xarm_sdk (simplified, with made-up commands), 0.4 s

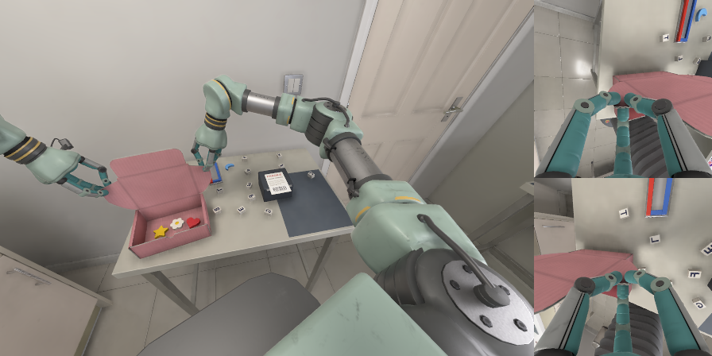R 610 -120 1047, 15 35 -92, -63 -69 -36, 7, tips 0 -10 147, 10 6 147, -11 6 147. L 662 166 1044, 1 -38 -93, 35 -87 36, 8, tips 0 11 147, 11 -6 147, -11 -6 147. Base. Camera 99 -44 1413, 63 -40 -67, -53 -85 0
right.set_servo_cartesian([610.4, -119.7, 1047.0, -158.6, 6.8, -39.9])
right.set_gripper_position(39)
right.move_thumb(0.0, -10.1, 147.0)
right.move_index(10.0, 5.8, 147.1)
right.move_middle(-10.6, 6.1, 147.2)
left.set_servo_cartesian([662.0, 166.5, 1044.2, 158.7, 6.9, 19.1])
left.set_gripper_position(50)
left.move_thumb(0.0, 10.9, 146.9)
left.move_index(11.2, -6.4, 147.1)
left.move_middle(-11.2, -6.3, 147.1)
base.move(0.0, 0.0, 0.0)

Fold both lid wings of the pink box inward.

right.set_servo_cartesian([609.3, -117.3, 1038.6, -158.5, 6.8, -39.9])
right.set_gripper_position(0)
right.move_thumb(0.0, -1.3, 143.5)
right.move_index(0.1, 0.2, 142.5)
right.move_middle(-0.3, -0.3, 141.9)
left.set_servo_cartesian([660.3, 164.3, 1036.1, 158.7, 6.8, 19.1])
left.set_gripper_position(0)
left.move_thumb(0.0, 4.9, 146.9)
left.move_index(5.8, -3.8, 146.4)
left.move_middle(-6.1, -3.7, 145.9)
base.move(-0.1, 0.0, 0.0)
